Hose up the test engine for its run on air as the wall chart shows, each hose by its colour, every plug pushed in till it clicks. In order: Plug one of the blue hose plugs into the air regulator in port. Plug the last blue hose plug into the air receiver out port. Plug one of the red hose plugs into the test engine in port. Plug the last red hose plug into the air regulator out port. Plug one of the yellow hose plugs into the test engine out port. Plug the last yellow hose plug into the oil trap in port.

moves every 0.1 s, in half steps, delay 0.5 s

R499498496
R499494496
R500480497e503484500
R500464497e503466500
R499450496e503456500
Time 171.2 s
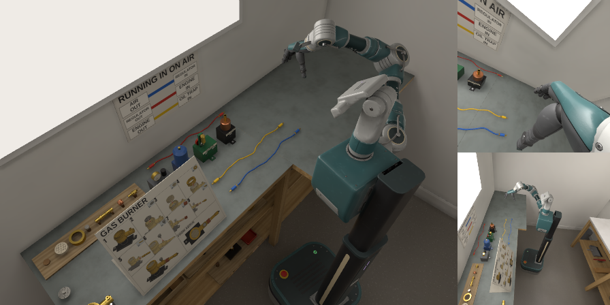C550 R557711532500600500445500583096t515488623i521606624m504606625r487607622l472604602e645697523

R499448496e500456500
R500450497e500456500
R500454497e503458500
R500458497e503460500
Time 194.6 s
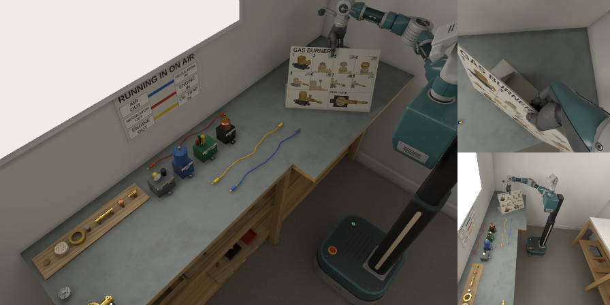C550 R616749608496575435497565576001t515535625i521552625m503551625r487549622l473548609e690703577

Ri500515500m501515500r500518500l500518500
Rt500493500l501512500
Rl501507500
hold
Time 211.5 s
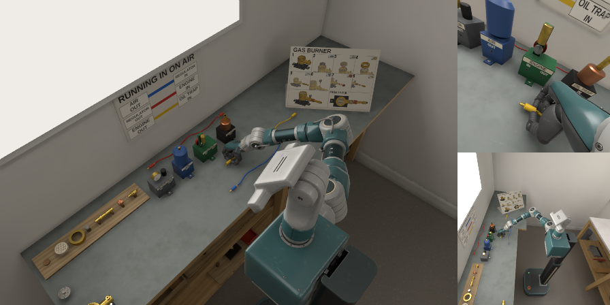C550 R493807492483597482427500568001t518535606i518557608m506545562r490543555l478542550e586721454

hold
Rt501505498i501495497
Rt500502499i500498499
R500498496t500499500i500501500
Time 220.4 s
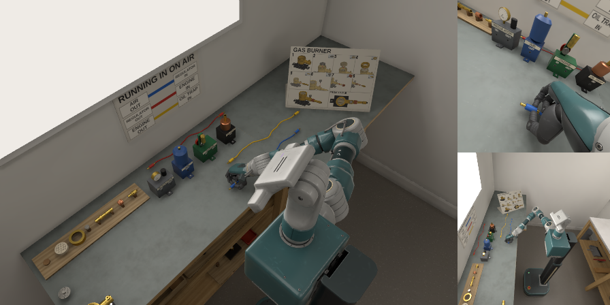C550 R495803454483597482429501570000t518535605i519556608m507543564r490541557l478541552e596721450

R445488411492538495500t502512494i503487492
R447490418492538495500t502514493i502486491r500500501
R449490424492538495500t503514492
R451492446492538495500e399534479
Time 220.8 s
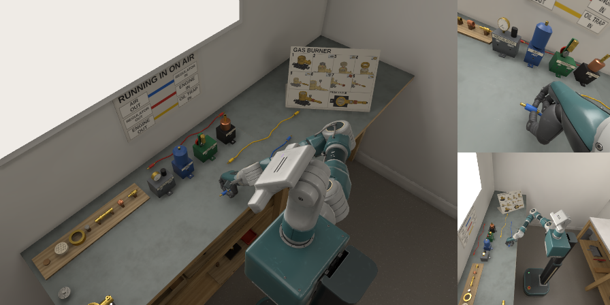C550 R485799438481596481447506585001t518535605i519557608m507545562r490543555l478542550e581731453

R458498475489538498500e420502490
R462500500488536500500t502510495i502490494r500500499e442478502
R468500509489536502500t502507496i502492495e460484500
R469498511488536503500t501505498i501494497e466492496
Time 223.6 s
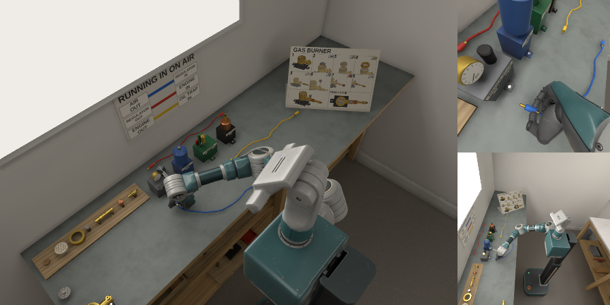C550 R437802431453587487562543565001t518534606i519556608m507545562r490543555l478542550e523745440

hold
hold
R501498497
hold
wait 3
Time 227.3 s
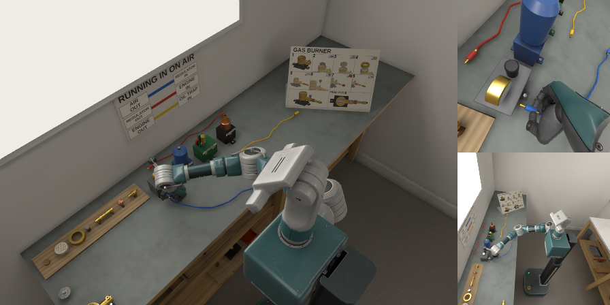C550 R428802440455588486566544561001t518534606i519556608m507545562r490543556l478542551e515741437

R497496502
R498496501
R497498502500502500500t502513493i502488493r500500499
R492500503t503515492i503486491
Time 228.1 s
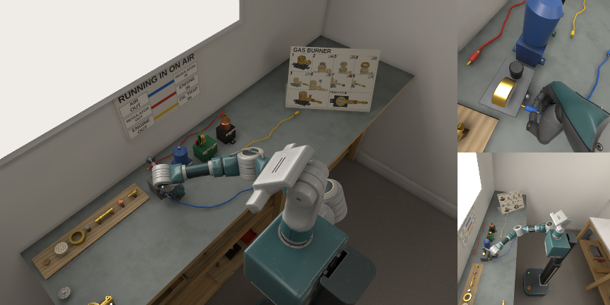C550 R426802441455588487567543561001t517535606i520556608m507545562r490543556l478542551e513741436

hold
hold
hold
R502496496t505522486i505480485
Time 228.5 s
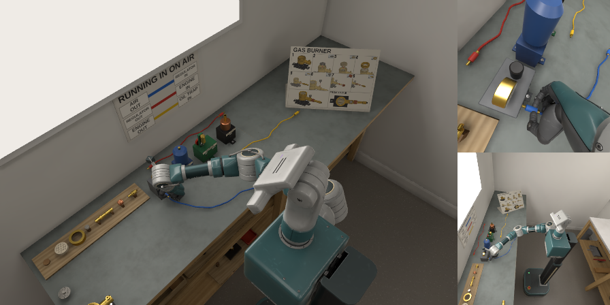C550 R426802441455588487567543560001t517535606i519556608m507545562r490543556l478542551e513741435

R506496494t505523485i505479484
R509496492500498500500t505521487i505481486
R509496492500496500500t504517490i504484489m500500499l500500499
Rt503512493i503488492r500501498
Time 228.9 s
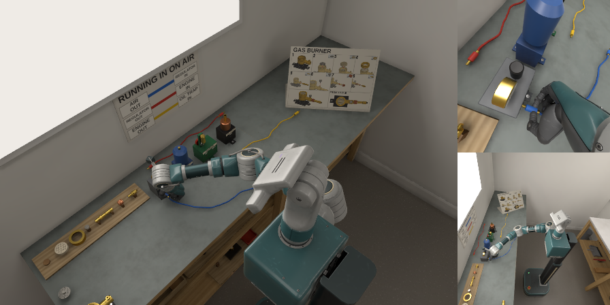C550 R426802441455588487567543560000t517535606i519556608m507545562r490543556l478542551e513741436

Rt501510495i502490494r500501499
Rl501500500
Rt501511495m500500501r500500501
hold
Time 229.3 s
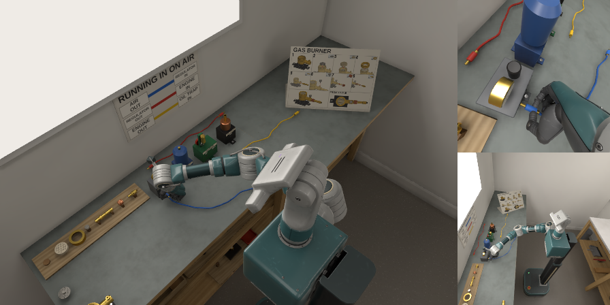C550 R428802440455588486566543561000t519535606i519556608m507545562r490543556l478542551e514741437

hold
R501500497501496502500
R497498499503490505500
R496498500503490505500
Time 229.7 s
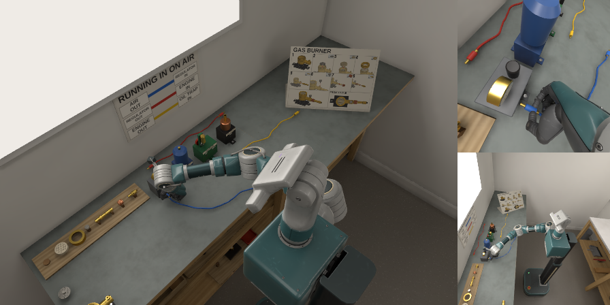C550 R428802440456588486566543561001t518535606i519556608m507545562r490544555l478542550e514741437

R496498500
R497498502
R497496502
R496496500
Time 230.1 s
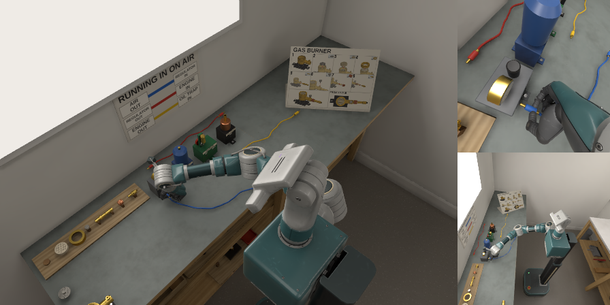C550 R427802440455588485563543564001t518535606i519556608m507545562r490544556l478542550e515741438

R496498500500502500500
R494500502
R492500503500502500500t502513493i503487492
R491498501500502500500t502516492i503485490
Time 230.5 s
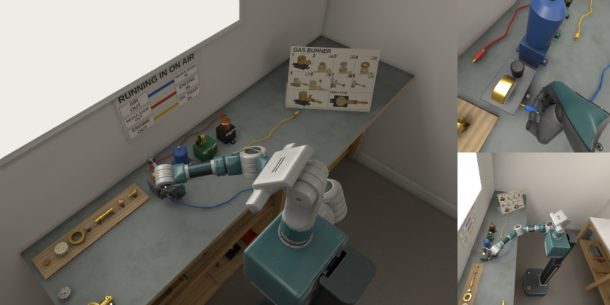C550 R426801441454587485562544566001t518535606i519556608m507545562r490544556l478542550e515741438

Rt503518490i504483488
R496498500t503519489i504481487
Rt504521487i505479485
Rt503522486i505479484
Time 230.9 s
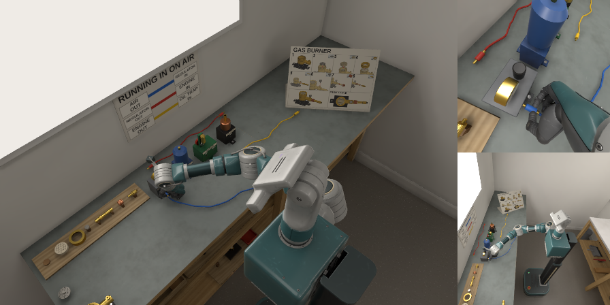C550 R426802441454588485562544565001t518535606i519556608m507545562r490544556l478542550e514740437

hold
R496498500
R492498503501502502500
R489496505
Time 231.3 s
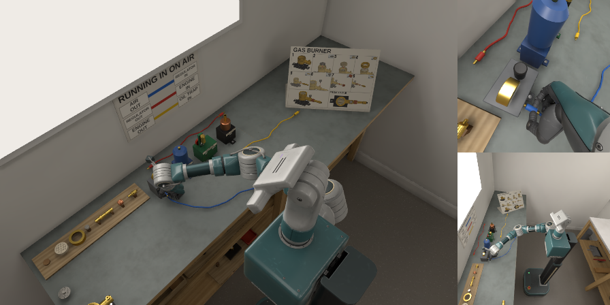C550 R425801441454588485563544564000t518536606i519556608m507545562r490544556l478542550e514740437

R489496505
R487494509
R483494511500502500500
R480494510
R480494510501502502500
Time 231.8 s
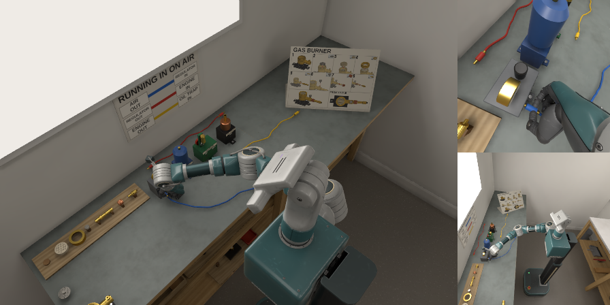C550 R425801442454587486563544564000t518536606i519556608m507545562r490544556l478542550e513740436

R480494510
R483494506501502502500
R484494505501504502500
R484494505501504502500
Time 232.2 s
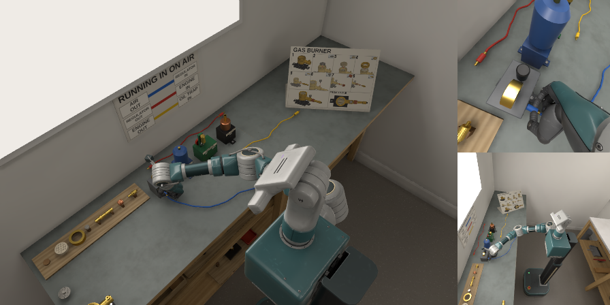C550 R424801442454588486564544563000t516536606i518557608m507545562r490544556l478542550e512740435

R484494505501504502500
hold
hold
R494496502501494502500
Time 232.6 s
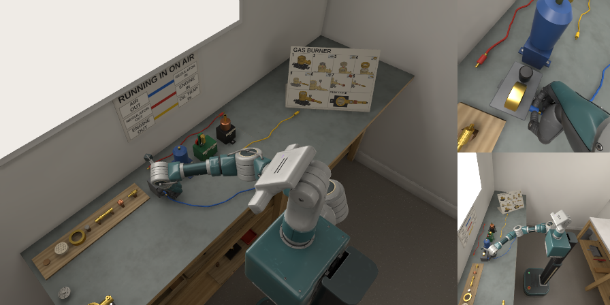C550 R423801443453587487566544561000t515537605i518557608m507545562r490544556l478542550e510739434

R501498497501488502500
R504498495500486500500
R507498493502488499500
hold
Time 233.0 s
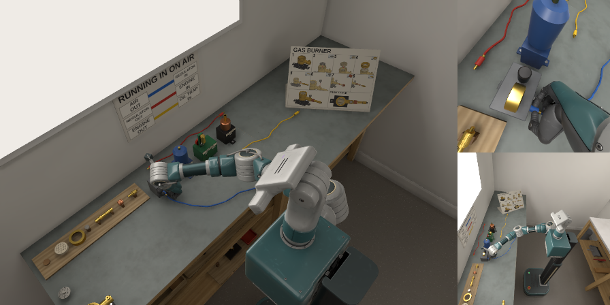C550 R423801444453587489567544559000t514537605i518557608m507545562r490544556l478542550e510739434

R505500492
Rt503520487i505479486
Ri505479485
Rt502521485i505478484
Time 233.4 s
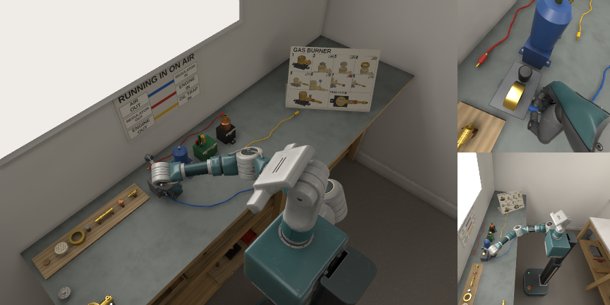C550 R423802443453587486563544564000t517537605i518557608m507545562r490544556l478542550e513740436

hold
R502498496
hold
hold
hold
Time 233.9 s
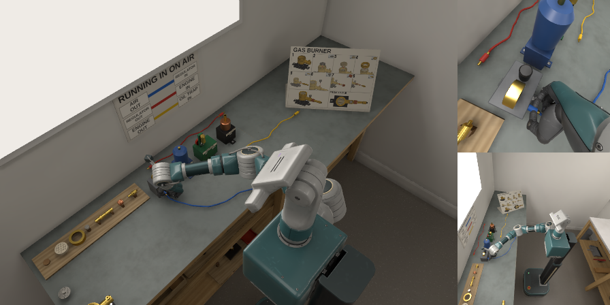C550 R424802443454587485562544565000t517536606i519557608m507545562r490544556l478542550e513740437

Rt502519488i504481487
R504498495t501508495i502491495
R507498493t500499500i500499500
Rt500499500i499501500
R505500492t499499500i499501500
Rt500498499i500502499
Rt500495501i500504499m500500501
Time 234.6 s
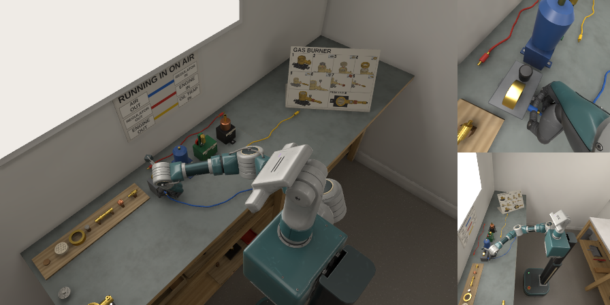C550 R424802443454587485562544565000t517536606i519557608m507545562r490544556l478542550e513740437

Rt500490501i499510499m500499505r500499502l500499501
Rt500494501i499508499m500499506r500498504l500499504
Rt500498500i499504500m500500506r500497507l501498507
Rm500500506r500499503
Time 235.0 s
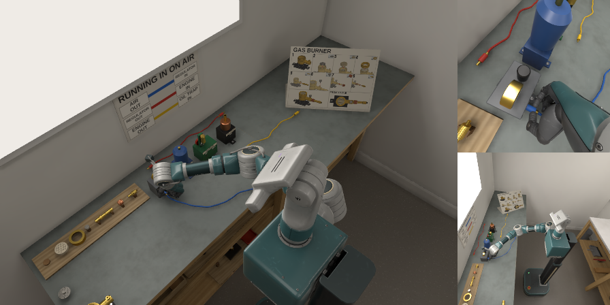C550 R425801443454587485562544565003t517534606i518559609m507545562r490544556l478542550e514740437

Ri500499500m500499505r500498504l500500502
R501498497m500499504r500499503l500500502
Rr500499503
R503494498r500500502
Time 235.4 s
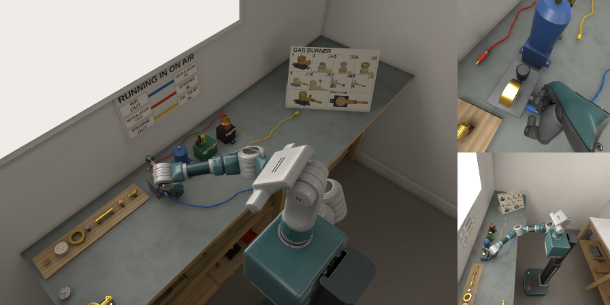C550 R425802442454587485562544565015t517526607i517568608m507544568r490542559l478541553e514740437

R512480500r500500502
R523462502l500499501
R543454501502506499500
R560458497501516497500
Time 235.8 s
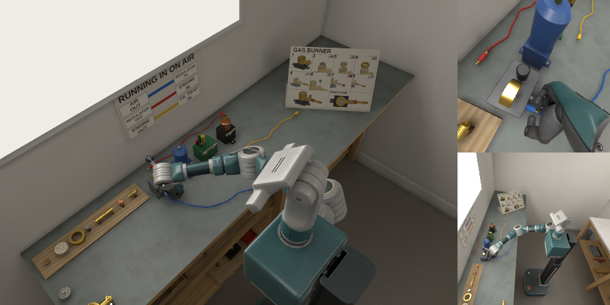C550 R425802442454587485562544565013t517527607i517567608m507543573r490540563l478540557e514740437

R566474496501526494500l501500500
R564490499505532492500
R560500502503536491500
R562502503501538490500e523494514
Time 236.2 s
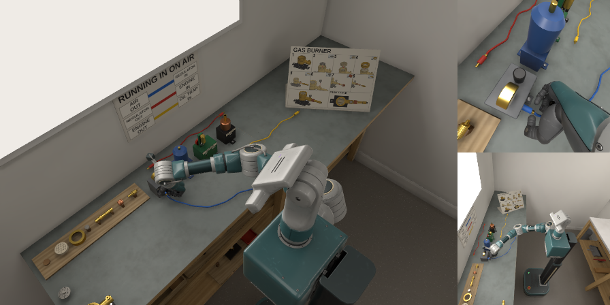C550 R428796443454587486562544565013t517527607i517567608m507543574r490540566l478539559e518738441

R562502503501538490500e519478519
R562500503501536490500e518468521
R562500503500536488500e518466521
R559500503498536489500e517466520
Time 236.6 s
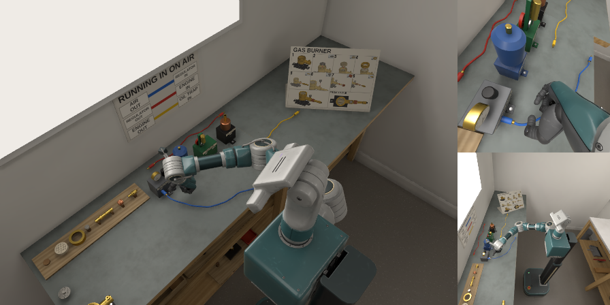C550 R442792444455589497575540553013t517527607i517567608m507543574r490540566l479539559e526739445

R560500504498538489500e519464519
R560500504498538489500e521464518
R560500504498536489500e518462517
R560500504498536489500e520464516
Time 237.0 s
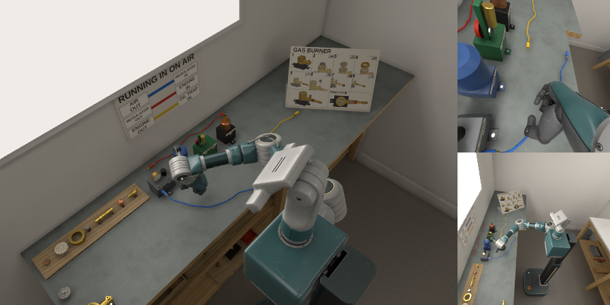C550 R455793446462592508589534530013t517527607i517567608m507543574r490540566l479539559e530733449

R560500504498536489500e521462515
R560500504498536489500e526476512
R560500504498536489500e533488510
R560502504498536489500
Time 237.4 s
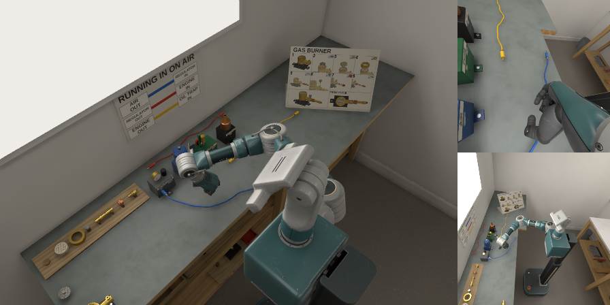C550 R469793448473595517596527504013t517527607i517567608m507543574r490540566l479539559e535725453

R559500507500536488500
R559500507500538488500
R559502507499538491500
R561502506499536491500
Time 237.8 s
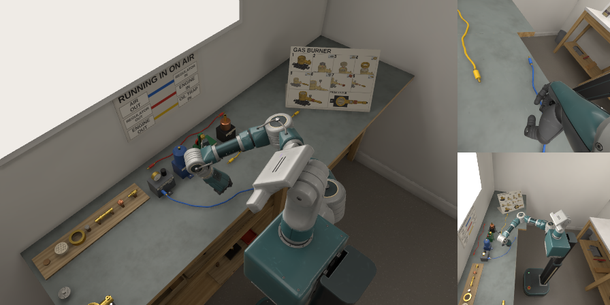C550 R482793450485596522595520478013t517527607i517567608m507543574r490540566l479539559e541720456

R561502506498536489500
R559500507498536489500
R559502507496536491500
R561502506495536492500
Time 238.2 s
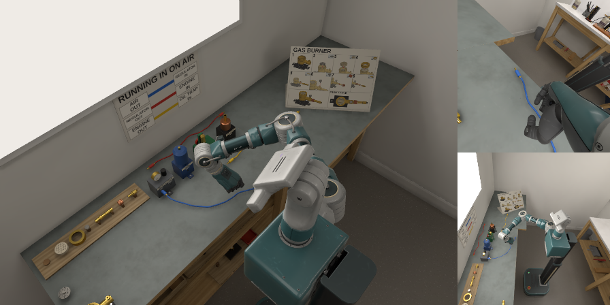C550 R495794452499597523587513452013t517527607i517567608m507543574r490540566l479539559e550720458

R559508507496536493500
R552518507497532495500
R534532504498522497500
R514540500
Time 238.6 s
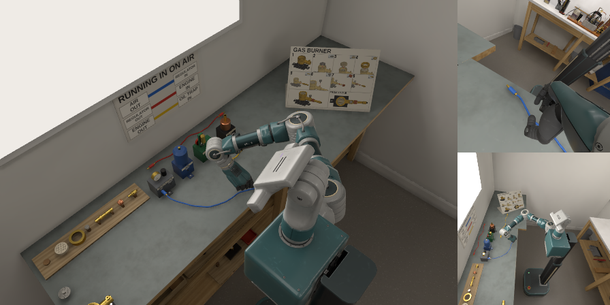C550 R509794454511597521572507431013t517527607i517567608m507543574r490540566l479539559e560721458

R501528497
R500510496
R501500497500500500500
hold
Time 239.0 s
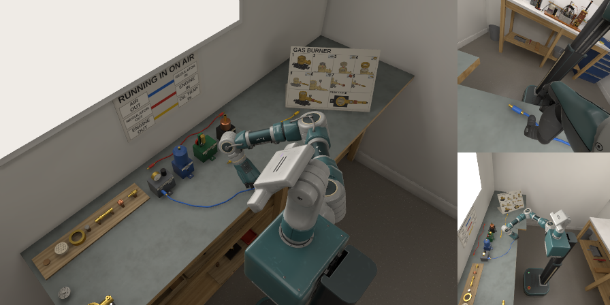C550 R521798456520597514553501415013t517527607i517567608m507543574r490540566l479539559e569722458

hold
hold
hold
hold
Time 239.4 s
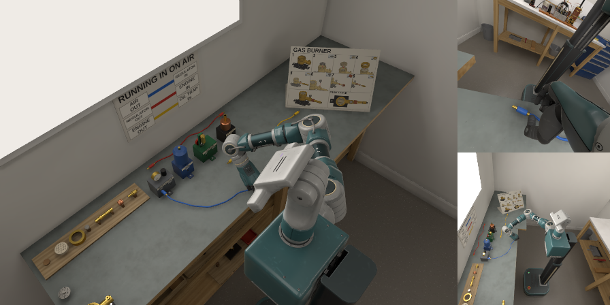C550 R522802456521597513551501414013t517527607i517567608m507543574r490540566l479539559e568724457

R498498497
hold
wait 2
R502500499
R504502502
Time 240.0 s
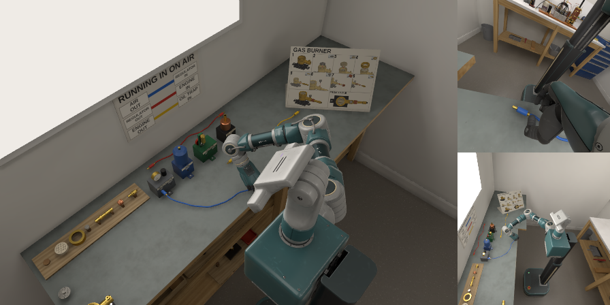C550 R522802456521597513551500414013t517527607i517567608m507543574r490540566l479539559e568724457

R507504503
R509506503
R508506502
R507508503
R506508501
R506508501
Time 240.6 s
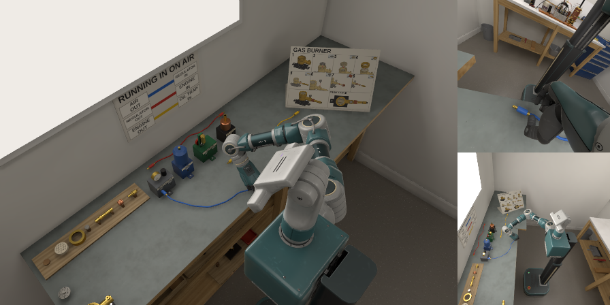C550 R522803456521597513551500414013t517527607i517567608m507543574r490540566l479539559e568724457

R504508500
R502510499
R502510499
R502510499
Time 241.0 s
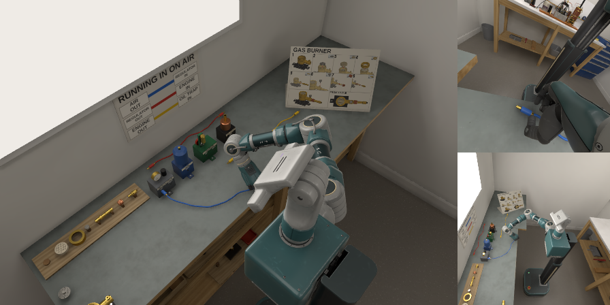C550 R524805458521597513551500414013t517527607i517567608m507543574r490540566l479539559e569724457

R501510497
R500510496
R501510497
R501512497
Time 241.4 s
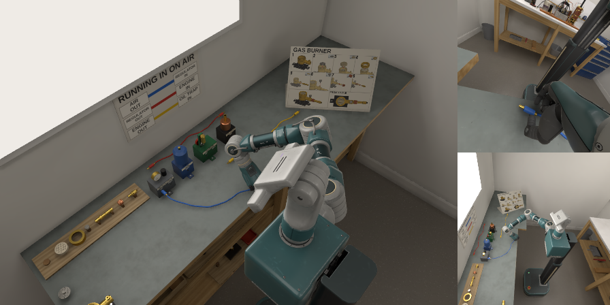C550 R524807458521597513551500414013t517527607i517567608m507543574r490540566l479539559e569725457

R501498497
hold
hold
hold
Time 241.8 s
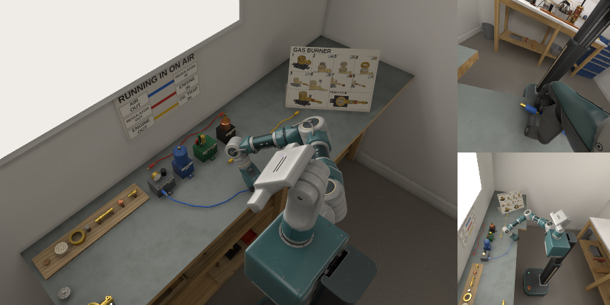C550 R524809458521597513551500414013t517527607i517567608m507543574r490540566l479539559e568726457

hold
hold
R499500498
R499502498
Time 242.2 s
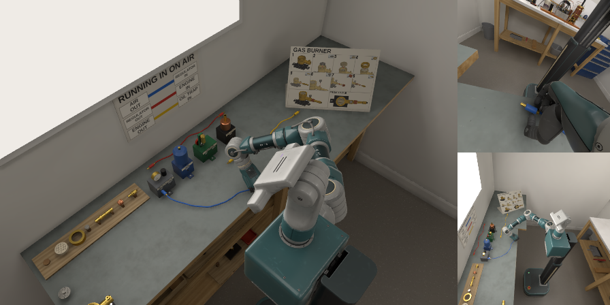C550 R524809458521597513551500414013t517527607i517567608m507543574r490540566l479539559e568726457

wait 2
Rt500505500i501495500
hold
R501502497i501495500
Ri500495500
Ri500495500
Rt499502500i500495500
Rt500503500i501495500
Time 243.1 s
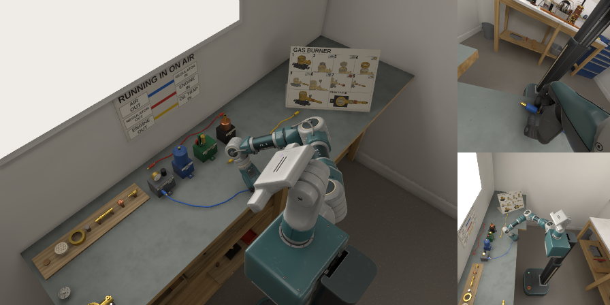C550 R524809458521597513551501414010t518529606i518564608m507543574r490540566l479539559e568726457

Rt500503498i501497498
Rt501511494i502489493m500500497r500501498l500500498
Rt502519488i504483487r500500497
Rt502519489i504482488m500500497r500500497l501500497
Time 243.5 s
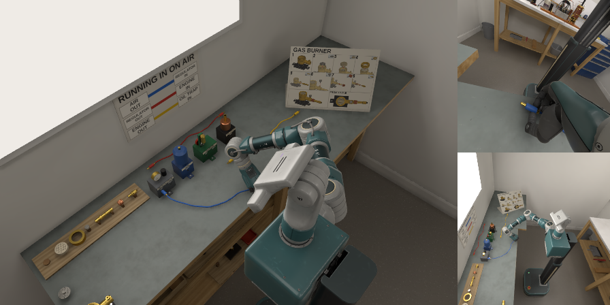C550 R524809458521597513551501414004t518532606i518559608m507543574r490540566l479539559e568726457

R501500497t502516493i503485492m500500497r500500497
Rt501511496i502489495m500500497r500500497l501501498
Rt501510496i502490495m500500497r500500497l500500498
Rt501513494i502487493m500500497r500500497l500500498
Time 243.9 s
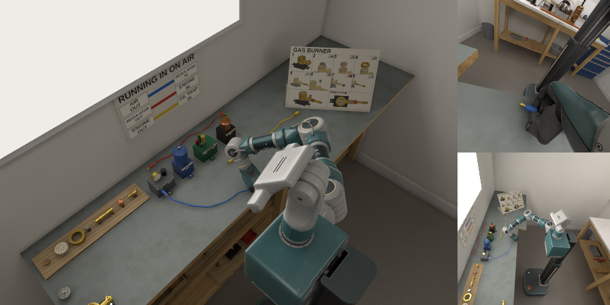C550 R524810458521597513551500414001t518534605i519557607m507543573r490540566l479539559e568726457

R501488497t502514492i503486491m500500497r500500497l500500498
R501470497t502516492i502484491m500500497l500501498
R493454497500496500500t503515492i502485491m500500497r499501498l500501498
R485448495501486502500t502510496i502489495m500500497r499501498l500501498
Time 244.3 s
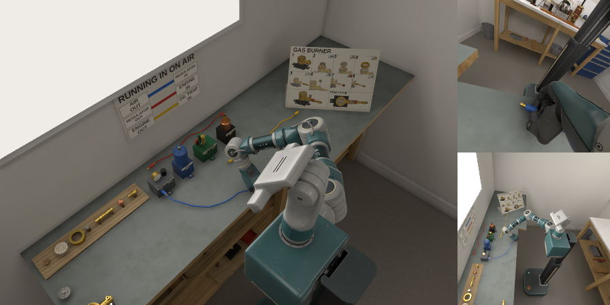C550 R524810458521597513551500414000t518535605i519556607m507544569r491540561l479540555e568726457

R475454495505476504500t502507497i502492496m500501498
R467466493506468506500r500501499l500501499
R461476492506464506500
R461484492504464507500
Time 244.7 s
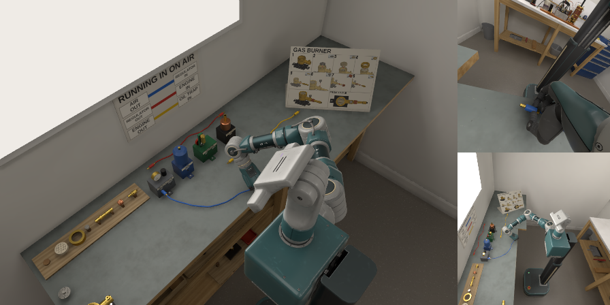C550 R524807458521597513551501414000t517535606i519556607m507544565r491540559l479540553e569725457

R462492493503464508500m500501500r500502499
R462496493501464509500i500493496
R462498493502464511500
R462498493502464511500
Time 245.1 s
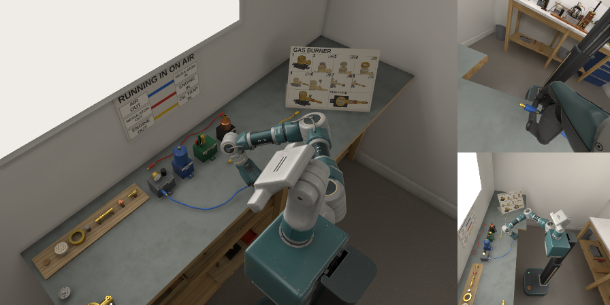C550 R518797458514597519566505425001t518534606i520556608m507544562r490541557l478541551e566721458

R462498493502464511500
R461498494502464511500
R463500495504464509500
R463500495504462509500
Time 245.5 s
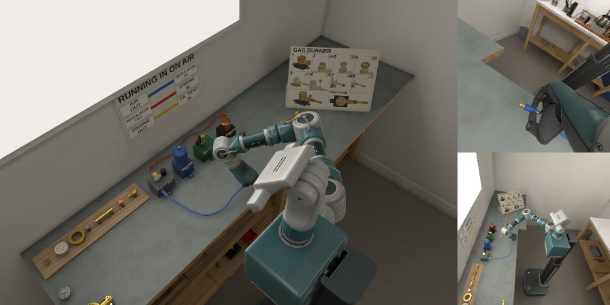C550 R509796457503597523583510446001t518534606i519556608m507545562r490543556l478542551e560721458

R462498493501464509500
R461498494501464509500
R462498496502464511500
R462498496502464511500e488492500
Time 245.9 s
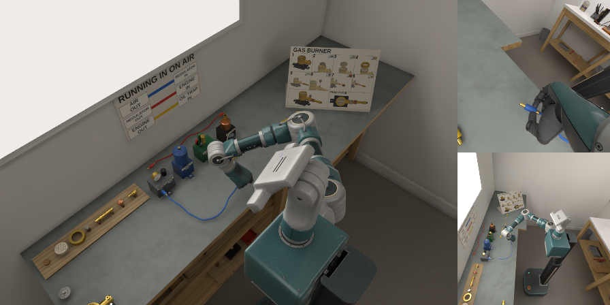C550 R501796456489597523594518470001t518534606i519556608m507545562r490543556l478542551e556721458

R463498495502464511500e491490501
R462500496502462511500
R462500496502464511500
R462498496501464509500
